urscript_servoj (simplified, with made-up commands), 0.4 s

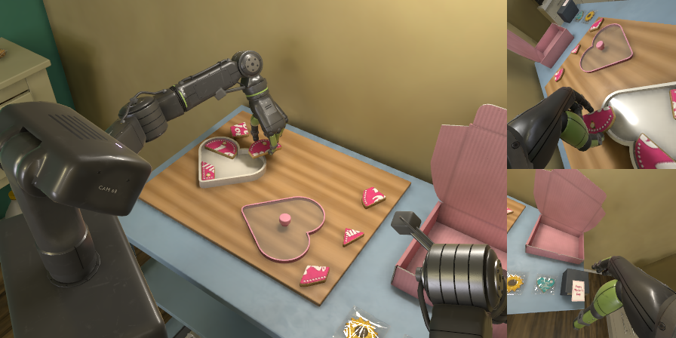R joints 107 63 -73 108 -99 91 -136, 480 -287 289, 1 0 -100, 100 0 1, 96, tips 15 -12 123, 21 106 124, 4 106 125, -13 107 122, -28 104 102. L joints 73 51 -55 50 95 -92 -81, 549 432 73, 2 18 -98, -22 96 17, 30, tips 15 -14 124, 15 -73 126, 7 -45 64, -10 -42 57, -22 -41 52. Torso joints 387. Base. Camera 46 -480 903, 34 67 -66, 88 -47 -1
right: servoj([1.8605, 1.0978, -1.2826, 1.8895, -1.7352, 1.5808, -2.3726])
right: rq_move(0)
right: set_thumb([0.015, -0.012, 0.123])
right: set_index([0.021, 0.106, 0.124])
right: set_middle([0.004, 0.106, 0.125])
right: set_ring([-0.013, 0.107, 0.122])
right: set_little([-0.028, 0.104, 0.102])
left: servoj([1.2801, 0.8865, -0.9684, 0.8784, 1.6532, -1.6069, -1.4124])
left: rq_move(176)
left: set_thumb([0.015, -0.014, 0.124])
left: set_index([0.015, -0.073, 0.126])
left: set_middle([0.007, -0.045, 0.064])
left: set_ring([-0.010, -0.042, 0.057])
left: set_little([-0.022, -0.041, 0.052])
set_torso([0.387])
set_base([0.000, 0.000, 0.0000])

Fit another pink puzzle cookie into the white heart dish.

left: servoj([1.3257, 0.8491, -1.0102, 0.8300, 1.6070, -1.8691, -2.0201])
left: rq_move(217)
left: set_thumb([0.015, -0.022, 0.124])
left: set_index([0.016, -0.066, 0.124])
left: set_middle([0.007, -0.044, 0.065])
left: set_little([-0.021, -0.041, 0.052])
